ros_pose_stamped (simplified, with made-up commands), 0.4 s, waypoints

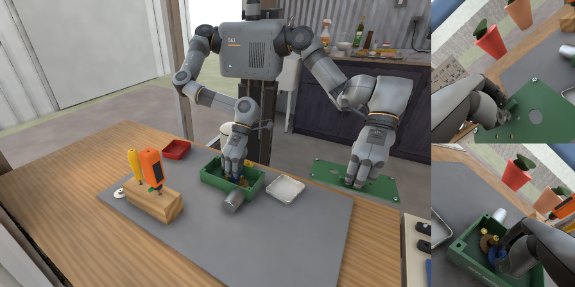R 575 120 54, -1 1 -100, 99 -16 -1, 13, tips 17 29 123, 25 60 125, 6 57 125, -13 40 66. L 615 446 163, 0 0 -100, -99 16 0, 6, tips 18 -37 124, 25 -60 124, 6 -58 124, -13 -38 60. Camera 1143 325 548, -76 -38 -53, -42 91 -4
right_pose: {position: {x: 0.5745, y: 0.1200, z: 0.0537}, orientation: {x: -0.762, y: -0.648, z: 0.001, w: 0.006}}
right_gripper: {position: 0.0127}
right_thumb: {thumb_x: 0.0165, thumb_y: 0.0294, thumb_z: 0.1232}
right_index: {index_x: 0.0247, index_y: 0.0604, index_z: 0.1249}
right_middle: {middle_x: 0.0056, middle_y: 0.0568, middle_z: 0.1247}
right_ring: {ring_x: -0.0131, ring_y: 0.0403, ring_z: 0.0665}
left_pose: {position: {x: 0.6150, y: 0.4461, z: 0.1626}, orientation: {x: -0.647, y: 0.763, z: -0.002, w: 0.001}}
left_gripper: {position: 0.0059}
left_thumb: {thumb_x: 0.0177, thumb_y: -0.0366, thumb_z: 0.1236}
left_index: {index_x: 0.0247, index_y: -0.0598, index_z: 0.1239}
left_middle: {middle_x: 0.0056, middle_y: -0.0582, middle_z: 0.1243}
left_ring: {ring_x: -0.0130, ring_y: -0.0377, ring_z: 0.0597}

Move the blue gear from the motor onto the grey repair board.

right_pose: {position: {x: 0.5737, y: 0.1195, z: 0.0600}, orientation: {x: -0.762, y: -0.648, z: 0.001, w: 0.006}}
right_gripper: {position: 0.0000}
right_thumb: {thumb_x: 0.0176, thumb_y: 0.0406, thumb_z: 0.1208}
right_index: {index_x: 0.0242, index_y: 0.0537, index_z: 0.1234}
right_middle: {middle_x: 0.0056, middle_y: 0.0509, middle_z: 0.1224}
right_ring: {ring_x: -0.0131, ring_y: 0.0402, ring_z: 0.0640}
left_pose: {position: {x: 0.6148, y: 0.4458, z: 0.1637}, orientation: {x: -0.647, y: 0.763, z: -0.001, w: 0.000}}
left_gripper: {position: 0.0000}
left_thumb: {thumb_x: 0.0218, thumb_y: -0.0662, thumb_z: 0.1103}
left_index: {index_x: 0.0237, index_y: -0.0459, index_z: 0.1183}
left_middle: {middle_x: 0.0056, middle_y: -0.0440, middle_z: 0.1174}
left_ring: {ring_x: -0.0133, ring_y: -0.0380, ring_z: 0.0592}
